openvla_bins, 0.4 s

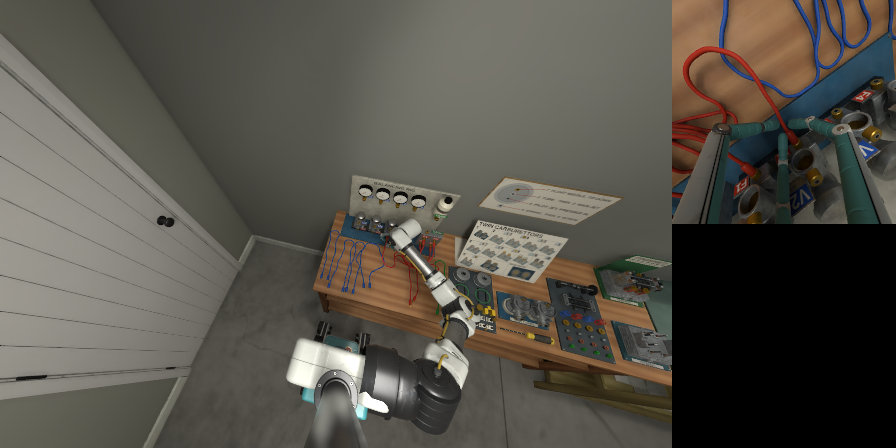R 288 96 1255, -11 25 96, -19 -96 22, 14, tips 0 -14 199, 12 6 199, -11 5 198. Base. Camera 1183, 0 -51 -86

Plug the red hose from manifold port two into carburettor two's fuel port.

128 128 128 128 128 128 35 128 128 128 128 128 128 128 129 128 128 128 128
